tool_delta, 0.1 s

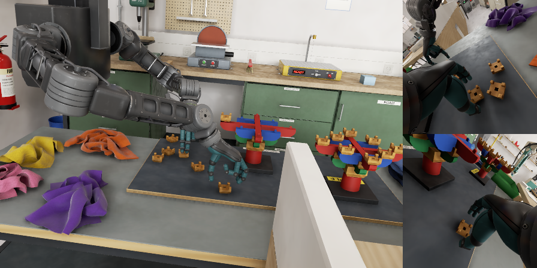R 111 492 977, 0 100 0, 100 0 6, 70, tips 15 4 124, 24 89 125, 7 89 125, -10 40 66. L -30 492 1227, 0 100 0, -12 0 99, 70, tips 15 -4 124, 24 -89 126, 7 -89 126, -10 -40 66. Base. Camera 549, 2 34 94, 100 -7 0

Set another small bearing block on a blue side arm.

R500500500500500500501t500500500i500500500m500500500r500500500 L499499518500500500481t500487500i500511500m500512500r500500500 B500500500
